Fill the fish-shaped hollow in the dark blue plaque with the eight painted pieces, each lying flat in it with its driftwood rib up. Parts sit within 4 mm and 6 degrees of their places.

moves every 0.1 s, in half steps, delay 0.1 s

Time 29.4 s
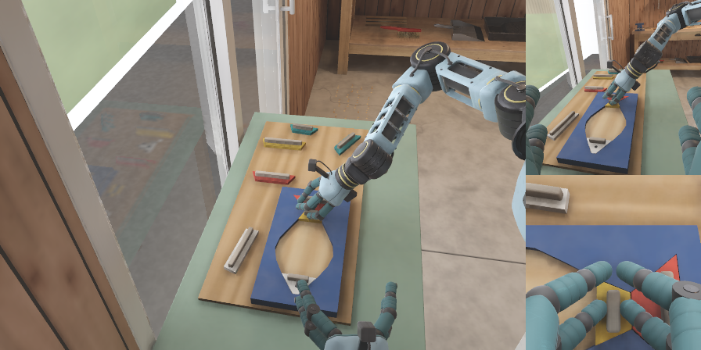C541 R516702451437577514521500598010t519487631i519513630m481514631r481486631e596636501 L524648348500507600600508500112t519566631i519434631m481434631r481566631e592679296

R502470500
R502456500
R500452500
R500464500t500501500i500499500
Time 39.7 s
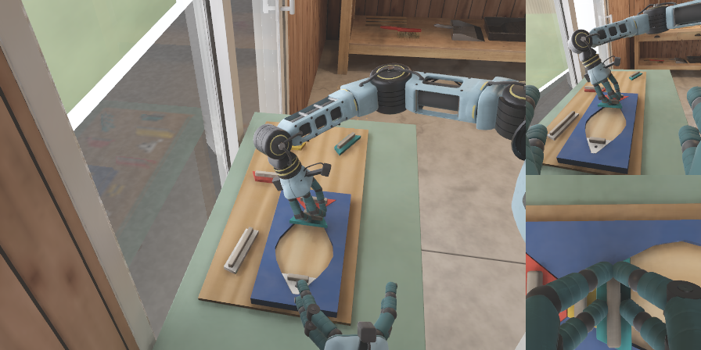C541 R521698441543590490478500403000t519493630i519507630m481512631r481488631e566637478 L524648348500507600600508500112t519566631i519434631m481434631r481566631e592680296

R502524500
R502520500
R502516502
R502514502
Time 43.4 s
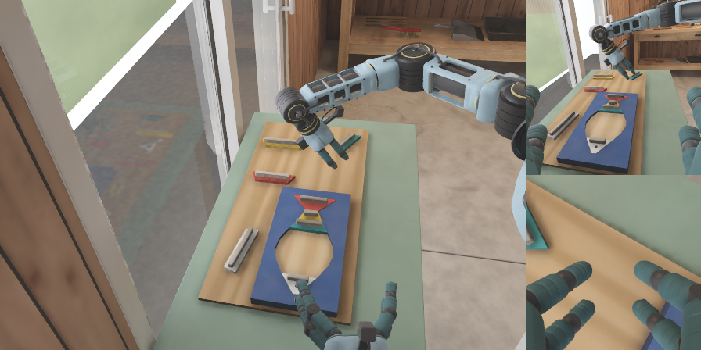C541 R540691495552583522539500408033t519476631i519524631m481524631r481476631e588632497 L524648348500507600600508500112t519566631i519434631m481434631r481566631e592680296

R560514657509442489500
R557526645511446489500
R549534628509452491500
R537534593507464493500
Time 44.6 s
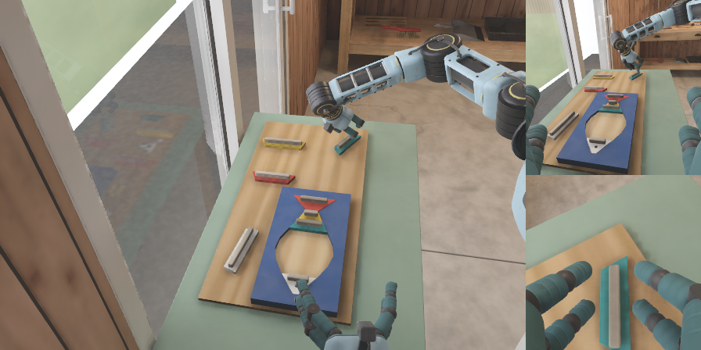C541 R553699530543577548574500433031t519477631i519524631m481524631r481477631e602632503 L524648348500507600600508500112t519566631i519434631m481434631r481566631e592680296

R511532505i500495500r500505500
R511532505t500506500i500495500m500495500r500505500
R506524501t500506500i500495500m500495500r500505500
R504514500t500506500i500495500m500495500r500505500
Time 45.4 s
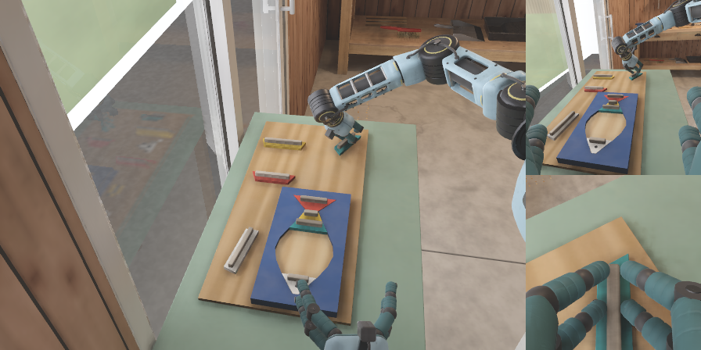C541 R554705531543577548574500433005t519492631i519512631m481513631r481487631e601633503 L524648348500507600600508500112t519566631i519434631m481434631r481566631e592680296

Ri500495500m500501500r500500499
Ri500495500m500501500
Rt500501499i500498499m500497499r500503499
Rt500505497i500494497m500491497r500509497
hold
Rt500504499i500495498m500493498r500507498
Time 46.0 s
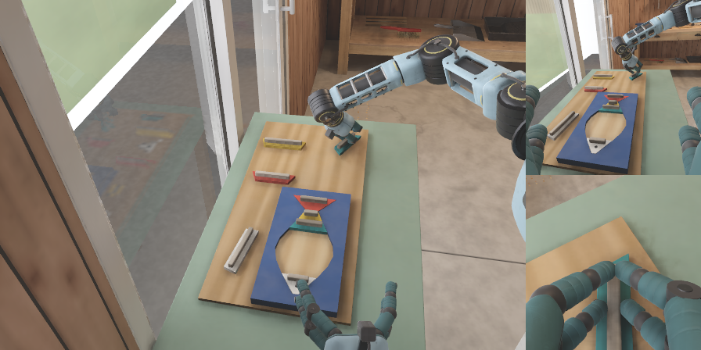C541 R554705531543577548574500433000t519496631i519508631m481512631r481488631e601633503 L524648348500507600600508500112t519566631i519434631m481434631r481566631e592680296

R504488498t500503499i500496498
R504470500
R502444498
R499418494500498500500
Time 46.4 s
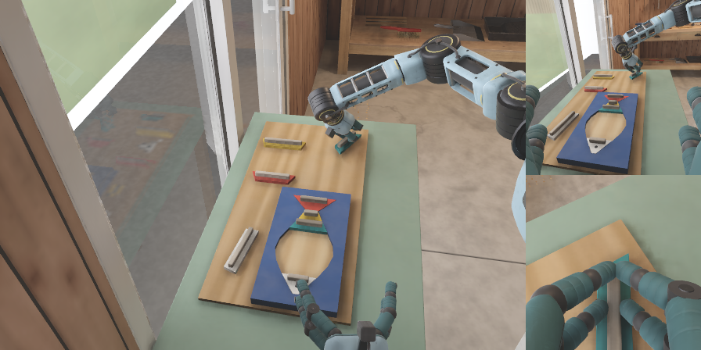C541 R554702531543577548574500433000t519496631i519509631m481513632r481488631e602632503 L523648348500507600600508500112t519566631i519434631m481434631r481566631e592680296

R494408477500488500500t500502499i500496498
R485414449502476498500
R471436414502458498500
R458462384502442498500
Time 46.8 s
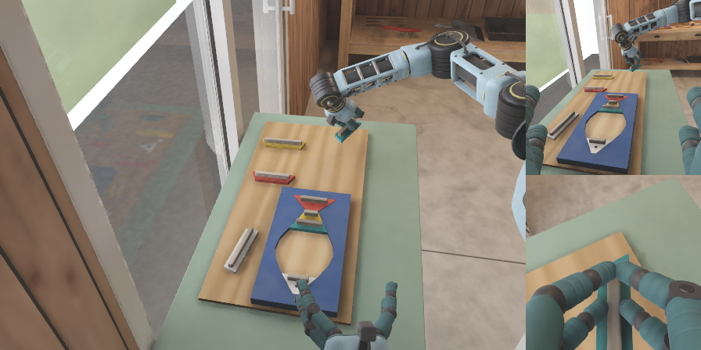C541 R552689525537577552581500442000t519496631i519509631m481513632r481488631e606630504 L524648348500507600600508500112t519566631i519434631m481434631r481566631e592680296

R450482360500432500500
R446492347500424500500
R444498341498422500500e448500487
R443498337498420498500e438502480
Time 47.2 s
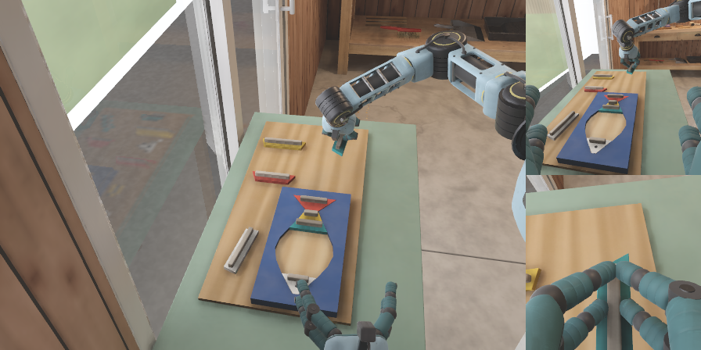C541 R543687503514576563597500477000t519496631i519509631m481513632r481488631e602631503 L524648348500507600600508500112t519566631i519434631m481434631r481566631e592679296

R443498337498420498500e429498475
R443500337500420500500
R443500337498420500500
R445500337498420500500t500502499
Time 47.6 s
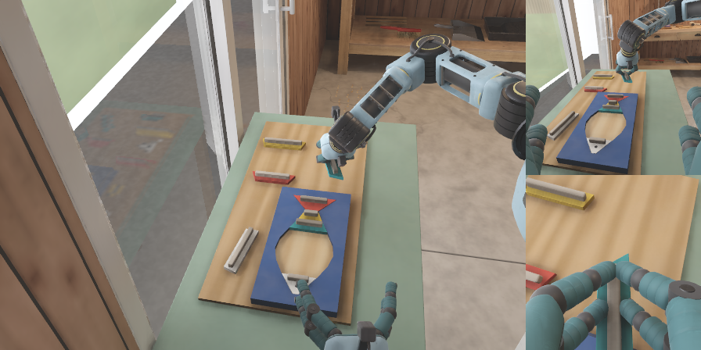C541 R532686478487576564598500520000t519496631i519509631m481513632r481488631e590631498 L524648348500507600600508500112t519566631i519434631m481434631r481566631e592679296

R445500335498420500500
R445500335498418500500
R445500333498418500500i500497499e424498443
R445500333498418500500
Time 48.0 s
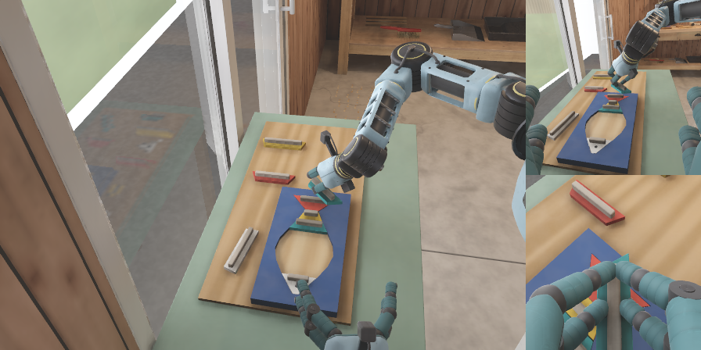C541 R523687452462576552580499560000t519496631i519509631m481513632r481488631e578632491 L524648348500507600600508500112t519566631i519434631m481434631r481566631e592680296

R445502333498418500500
R445512335498418500500
R448522342498422500500
R453536356498428502500
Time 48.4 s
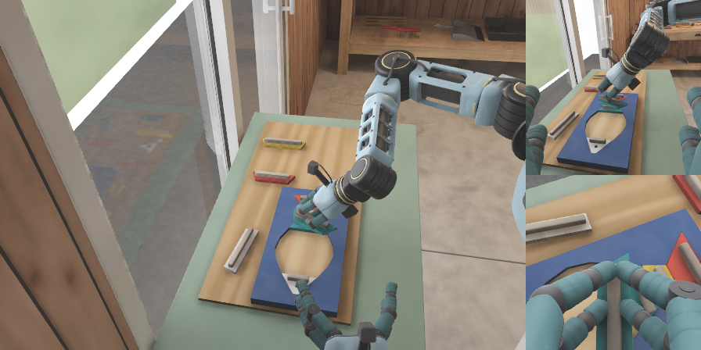C541 R513688426444577531548499588000t519496631i519509631m481513632r481488631e567632480 L524648348500507600600508500112t519566631i519434631m481434631r481566631e592680296

R464540385498442502500
R478540420498460502500
R489530453498476500500
hold
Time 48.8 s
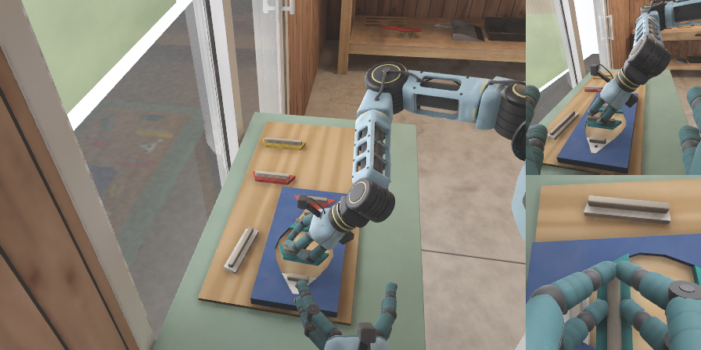C541 R508694411438576517525499597000t519496631i519509631m481512632r481488631e563635473 L523648348500507600600508500112t519566631i519434631m481434631r481566631e592680296

R501508490498494500500
hold
hold
hold
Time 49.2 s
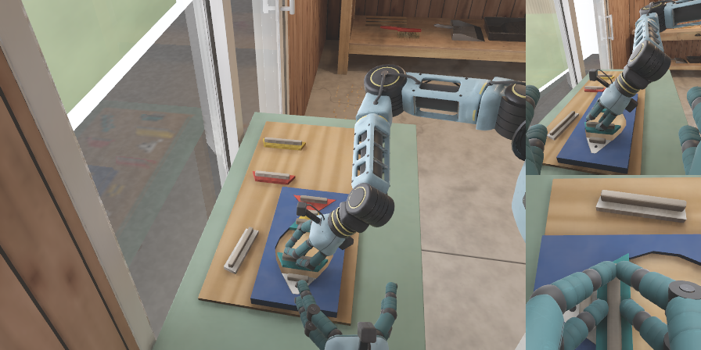C541 R508695410437577514522500598000t519496631i519509631m481512632r481488631e563635473 L524648348500507600600508500112t519566631i519434631m481434631r481566631e592680296

R500508502
R498516504
R500522504
R500524502
R502522500
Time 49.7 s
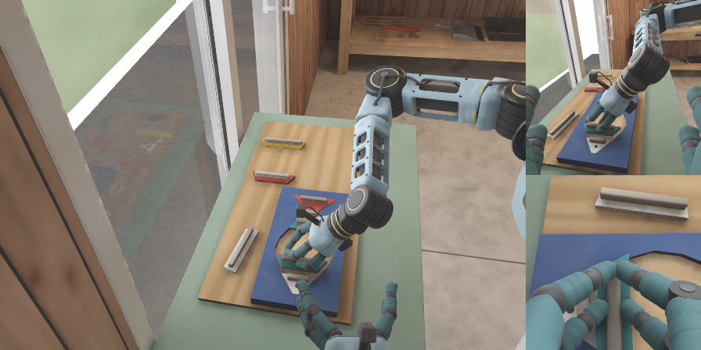C541 R507698410437577514522500598000t519496631i519509631m481513632r481488631e563636473 L524648348500507600600508500112t519566631i519434631m481434631r481566631e592680296

R502520500
R502518500
R502516498
hold
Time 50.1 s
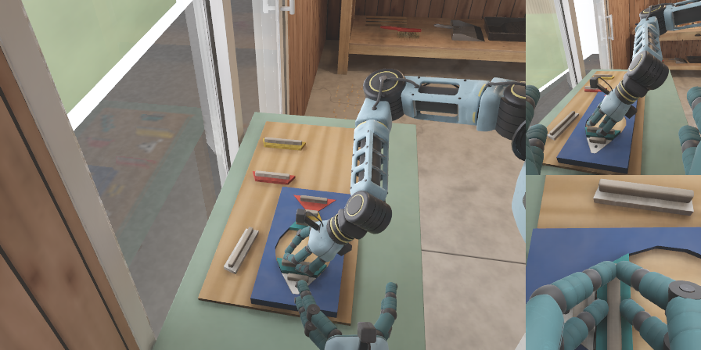C541 R507701410437577514522500598000t519496631i519509631m481512632r481488631e563638472 L524648348500507600600508500112t519566631i519434631m481434631r481566631e592680296

hold
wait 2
Rt500500499i500498499m500494498r500505498
R502498500t500495500i500502500m500497499r500502499
Rt500490500i500506500m500501499r500498499
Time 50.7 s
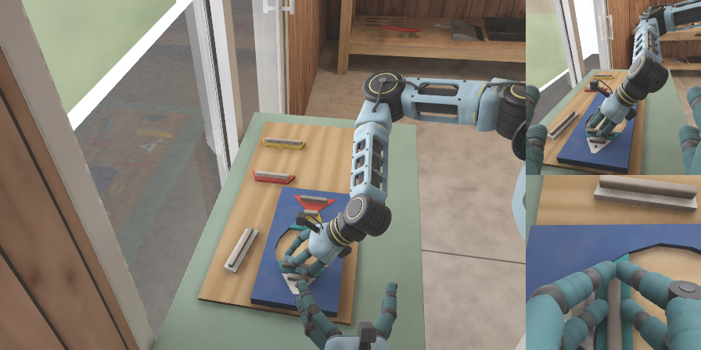C541 R507702410437577514522500598000t519495631i519509631m481513632r481488631e562638472 L524648348500507600600508500112t519566631i519434631m481434631r481566631e592680296

R502494500t500489501i500508501m500503500r500496500
R502482500i500506500m500502499
R502470500t500497500m500502499r500496500e498480502
R502458500i500501500m500501499r500498500
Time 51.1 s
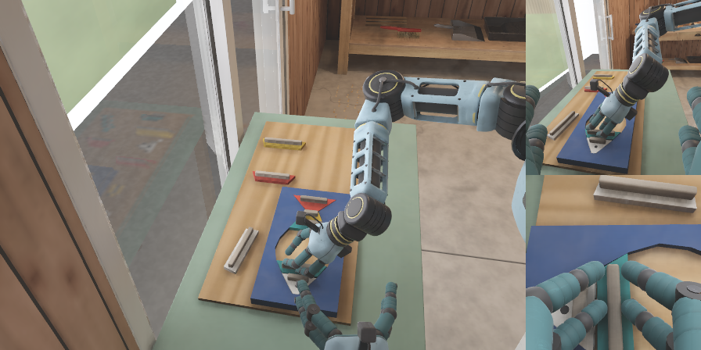C541 R507701410437577514522500598015t519484631i519515631m481515631r481486631e563637472 L524648348500507600600508500112t519566631i519434631m481434631r481566631e592680296

R502454502
R502464502i500499500
R502478502
hold
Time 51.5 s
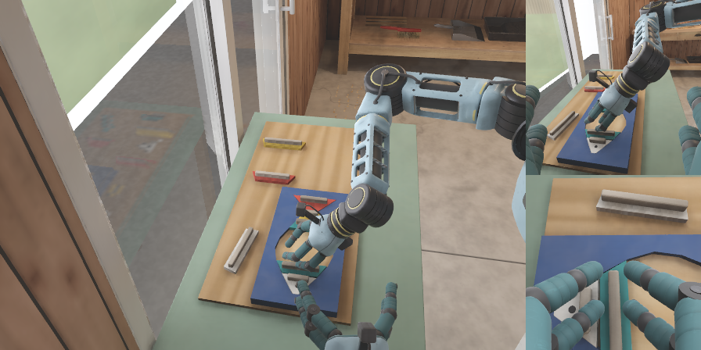C541 R507695410437577514522500598015t519484631i519516631m481516631r481484631e563634473 L524648348500507600600508500112t519566631i519434631m481434631r481566631e592680296

hold
hold
R501496508t500493500i500507500m500506500r500494500
R498492520500500498500t500492500i500509500m500508500r500492500
R493488549500500496500
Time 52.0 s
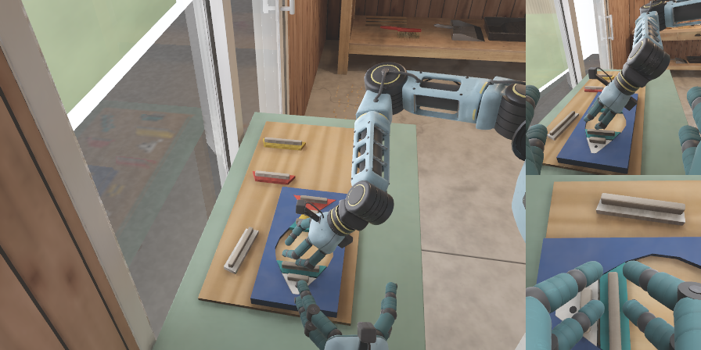C541 R507694410437577514522500598020t519481631i519518631m481518631r481482631e563634474 L524648348500507600600508500112t519566631i519434631m481434631r481566631e592680296

R486486582499500494500
R479486615497500492500
R478488637497500490500t500499500
R475492649497500488500
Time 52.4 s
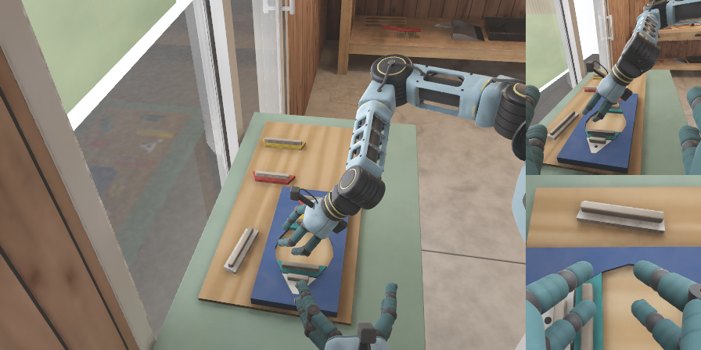C541 R505692423440579514522500598032t519476631i519524631m481523631r481476631e572632485 L524648348500507600600508500112t519566631i519434631m481434631r481566631e592680296

R475494653497500488500
R473498655497500488500
R473498655499500488500
R473498655499500488500
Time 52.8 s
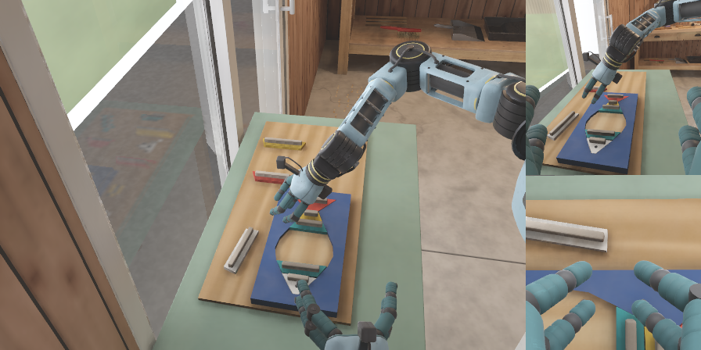C541 R500692447446583512522500598032t519476631i519524631m481524631r481476631e584631495 L524648348500507600600508500112t519566631i519434631m481434631r481566631e592680296

R473500655499500488500
R475506655497500488500e532494519
R475516653497502488500e519494510
R478526641499502490500
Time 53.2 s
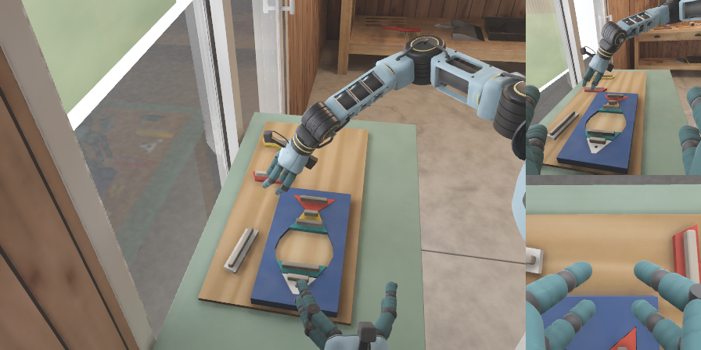C541 R496693472452587510521500598032t519476631i519524631m481524631r481476631e591630499 L524648348500507600600508500112t519566631i519434631m481434631r481566631e592680296

R480534623499500492500
R487534590499500494500
R491528555
R499518526
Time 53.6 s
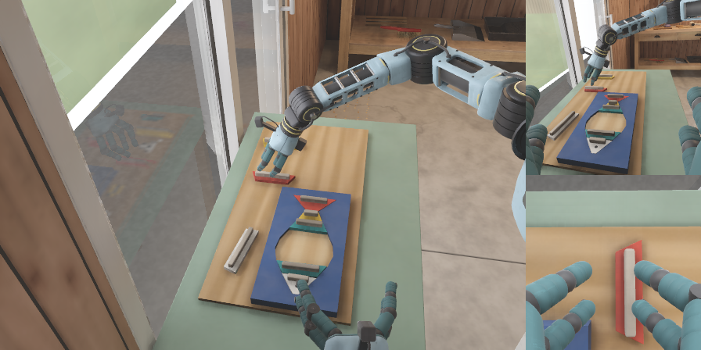C541 R493698491457590509521501598032t519476631i519524631m481524631r481476631e590631498 L523648348500507600600508500112t519566631i519434631m481434631r481566631e592680296

R501508510
hold
hold
R502498498
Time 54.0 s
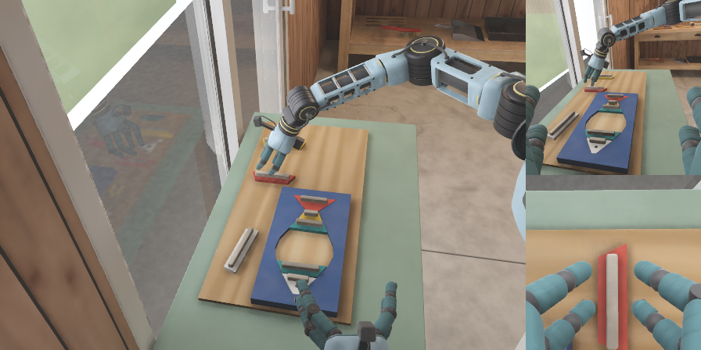C541 R493700493457590509522500598032t519476631i519524631m481524631r481476631e590631498 L524648348500507600600508500112t519566631i519434631m481434631r481566631e592680296

hold
hold
hold
R502496496
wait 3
R500510498t500505500i500495500m500496500r500505500
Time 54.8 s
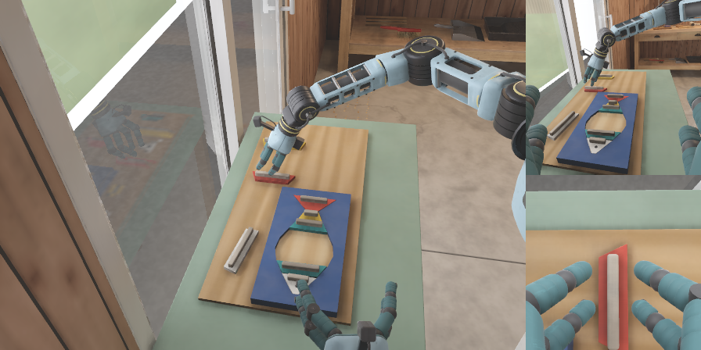C541 R492700493457590509522500598032t519476631i519524631m481524631r481476631e590631498 L524648348500507600600508500112t519566631i519434631m481434631r481566631e592680296

R498522498
R498532498i500495500
R498532498502500500500t500505500i500495500m500496500r500505500
R500524498t500504500i500495500m500496500r500505500
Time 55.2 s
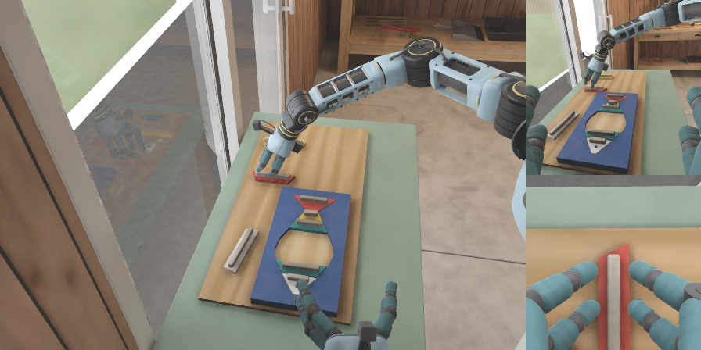C541 R492704493457590509522500598022t519481631i519519631m481520631r481481631e588632497 L523648348500507600600508500112t519566631i519434631m481434631r481566631e592680296

R502514498t500504500i500495500r500505500
Rt500504500i500495500m500496500r500505500
Rt500504500i500495500m500496500r500505500
Rt500504500i500495500r500505500
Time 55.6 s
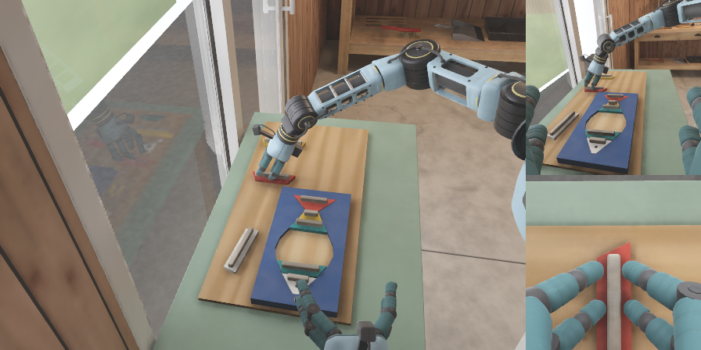C541 R492706493457590510522500598011t519486631i519513631m481515631r481487631e588633497 L524648348500507600600508500112t519566631i519434631m481434631r481566631e592680296

Rt500505500i500495500m500496500r500505500
R502498498t500504500i500495500m500496500r500501500
Rt500505500i500495500m500501500r500499500
Rt500505500i500495500
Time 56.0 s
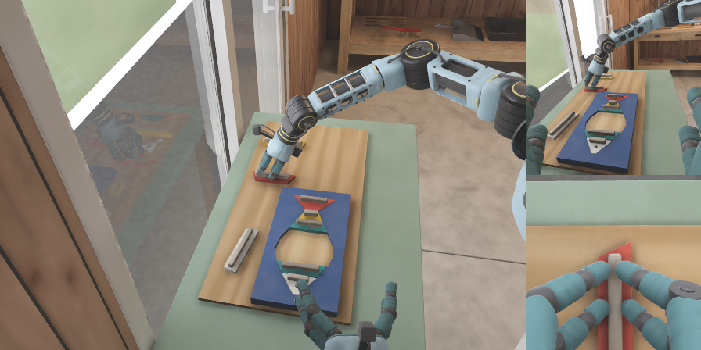C541 R492706493457590510522500598000t519491631i519508631m481514631r481488632e588633497 L524648348500507600600508500112t519566631i519434631m481434631r481566631e592680296

Rt500505500
Rt500502498i500495497m500492497r500508497
Rt500502498m500492498
Rt500501498i500496497m500493498r500506498
Rt500501499
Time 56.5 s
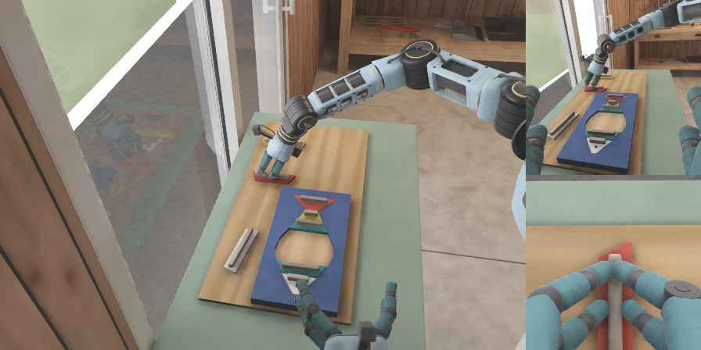C541 R492706493457590510522500598000t519493630i519506630m481514631r481489631e588633497 L524648348500507600600508500112t519566631i519434631m481434631r481566631e592680296

R502488498
R502474498
R502450498500502500500
R504428498500504500500i500497499
R507420491500514500500
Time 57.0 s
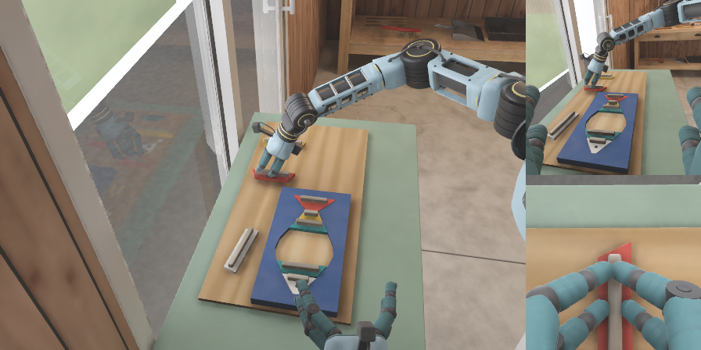C541 R492702493457590510522500598000t519493630i519506630m481514631r481489631e589631498 L523648348500507600600508500112t519566631i519434631m481434631r481566631e592680296

R510426483500528500500
R513444471500548500500
R518466460500566500500
R521484454500580500500e460490480
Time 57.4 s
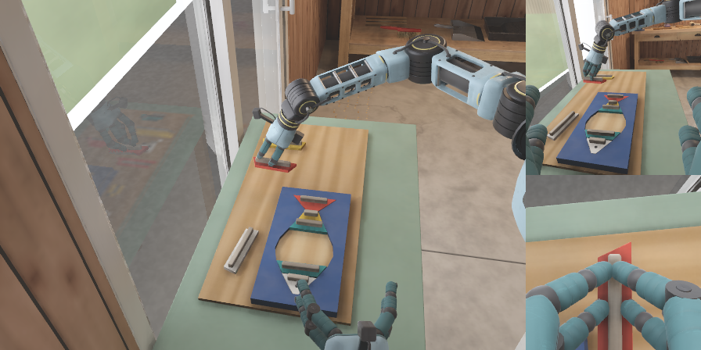C541 R493691490459590517538500593000t519493630i519506630m481513631r481489631e589629498 L524648348500507600600508500112t519566631i519434631m481434631r481566631e592680296

R525494447500588500500
R527498447500590500500
R529498445500592500500
R531498445500592500500
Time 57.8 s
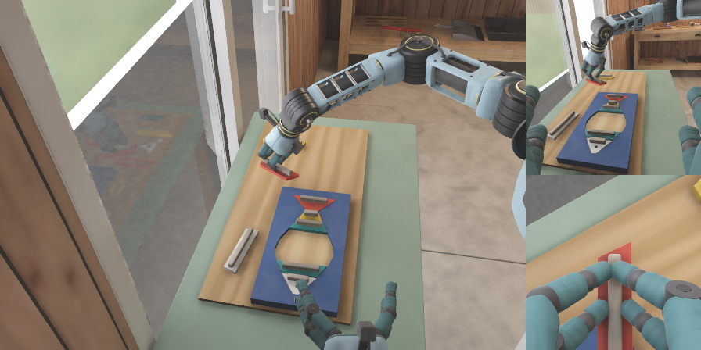C541 R497690483471590533575501566000t519493630i519506630m481513631r481489631e582628493 L524648348500507600600508500112t519566631i519434631m481434631r481566631e592679296

R530498443502592500500
R530498441502592498500
R532500439500592498500e438500444
R532500439500592498500
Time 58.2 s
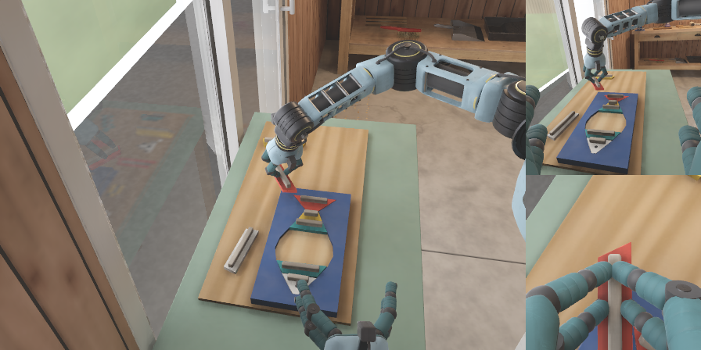C541 R502690475490590543598501521000t519493630i519506630m481513631r481489631e573629486 L524648348500507600600508500112t519566631i519434631m481434631r481566631e592679296

R532500439500592498500
R532498439500592498500
R532498437500592498500
R530498437500592500500
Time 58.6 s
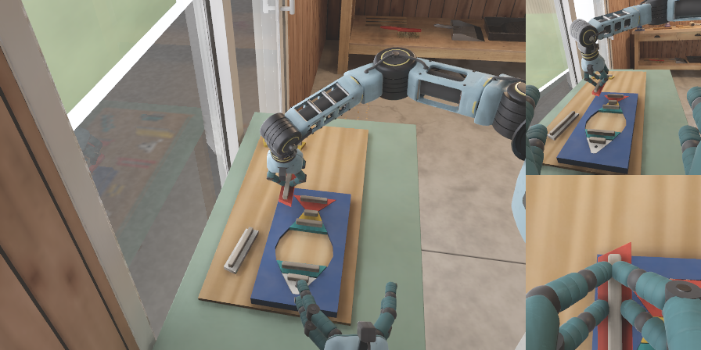C541 R507690465512590542596500471000t519493630i519506630m481513631r481489631e566630478 L524648348500507600600508500112t519566631i519434631m481434631r481566631e592680296

R530498435502592500500
R530500435500592498500e472502459
R530500435500592498500e476498464
R528498435500590498500
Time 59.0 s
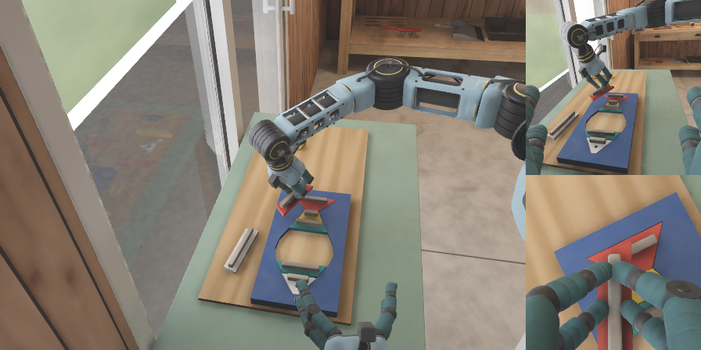C541 R512690455531590531570500428000t519493630i519506630m481513631r481489631e562631472 L524648348500507600600508500112t519566631i519434631m481434631r481566631e592680296

R528496435500590500500
R525502433500590500500
R525508433498592500500
R522516438498588500500
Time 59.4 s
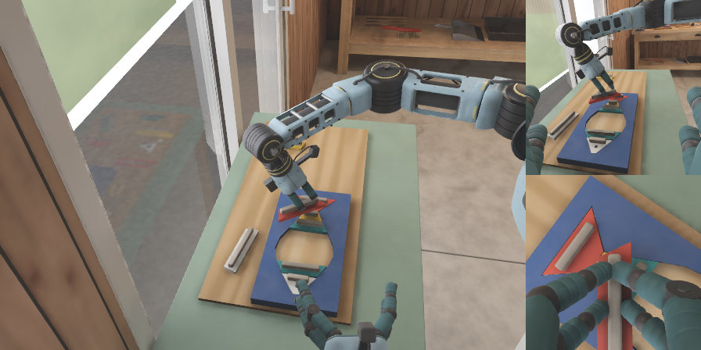C541 R516690444542590513527501404000t519493630i519506630m481513631r481489631e561632471 L524648348500507600600508500112t519566631i519434631m481434631r481566631e592680296

R520524444498580498500
R516528454498564498500
R511526469498544500500
R508520483498526500500
